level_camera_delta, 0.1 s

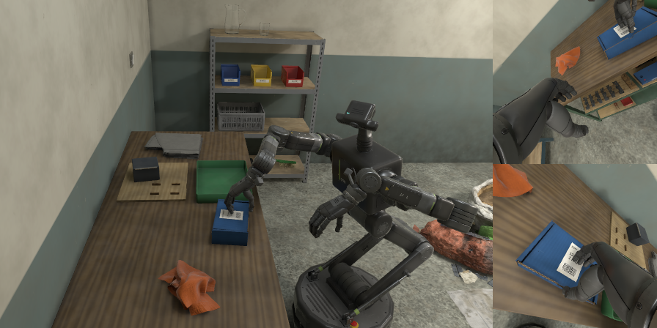R 19 876 1315, 14 99 -1, -99 14 4, 60, tips 15 10 124, 21 84 126, 4 84 125, -12 85 122, -27 84 111. L 301 789 1084, -3 100 -1, 98 3 19, 70, tips 15 -4 125, 21 -90 125, 4 -89 125, -13 -90 122, -28 -92 108. Base. Camera 967, 2 46 89, 100 -4 0

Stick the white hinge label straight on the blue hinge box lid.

R506461526500500500500t500500500i500500499m500499500r500500500l500504499 L500499500500500500499t500499500i500499500m500500500r500500500l500501500 B500500500
